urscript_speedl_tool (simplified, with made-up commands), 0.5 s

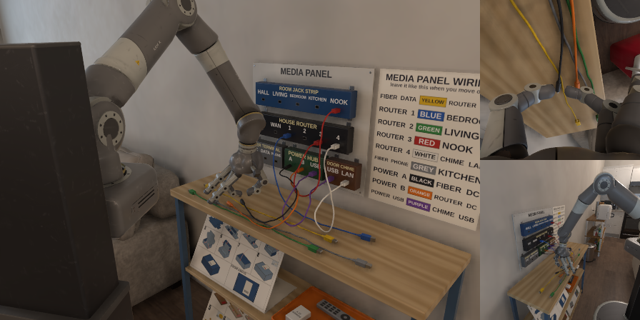R 0 533 1178, -8 98 15, -96 -3 -29, 15, tips 0 -21 158, 30 125 157, 0 18 160, -30 125 157. Base. Camera 582, -1 33 95, 100 3 0

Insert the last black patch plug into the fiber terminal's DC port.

speedl(in_tool([-0.010, -0.002, 0.050, 0.00, 0.00, 0.02]), a=5)
rq_move(229)
set_thumb([0.000, 0.000, 0.000])
set_index([0.000, 0.000, 0.000])
set_middle([0.000, 0.000, 0.000])
set_ring([0.000, 0.000, 0.000])
set_base([0.000, 0.000, 0.000])
